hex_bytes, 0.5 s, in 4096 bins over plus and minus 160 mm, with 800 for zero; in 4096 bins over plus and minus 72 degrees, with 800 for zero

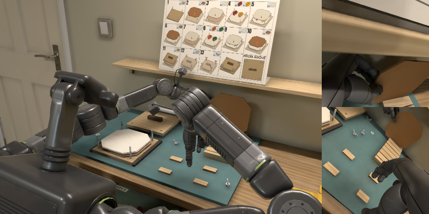R 90 452 721, 0 100 0, 34 0 94, 62, tips 15 8 125, 24 86 126, 6 86 126, -10 40 66, -21 39 59. L 204 459 1081, 73 54 -42, -50 0 -87, 0, tips 15 -40 124, 24 -54 125, 6 -54 125, -9 -40 62, -21 -39 56. Base. Camera 578, 0 39 92, 100 1 0

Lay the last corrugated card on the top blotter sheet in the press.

8048027FF80080080058F80080080080080080080080080080080080080080080054F82531E7D87FF7B5FFF7FF80E80A8008008008008008007F57F77C98017F27D1800800800
